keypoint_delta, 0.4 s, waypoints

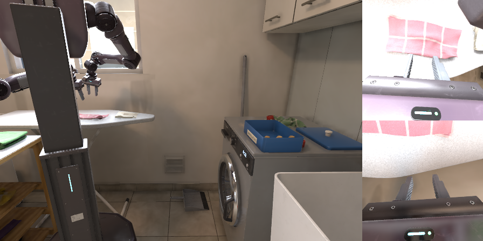R -640 230 1387, -21 93 30, -98 -21 -1, 41. L -653 231 1214, 4 92 38, 100 -2 -7, 40. Base. Camera 407, 0 30 95, 100 0 0

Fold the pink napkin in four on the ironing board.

R523512455503506474514498521 L467511509495511468507495512 B500500500
